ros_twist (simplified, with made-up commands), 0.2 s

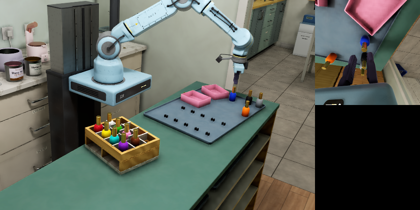R 615 267 991, 0 0 -100, -42 91 0, 26. Base. Camera 1105 -1252 1524, -47 78 -41, 84 54 7

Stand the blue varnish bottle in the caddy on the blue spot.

twist: {linear: {x: -0.001, y: 0.006, z: -0.052}, angular: {x: 0.00, y: 0.00, z: 0.00}}
gripper: {position: 0.026}
cmd_vel: {linear: {x: 0.000, y: 0.000}, angular: {z: 0.00}}
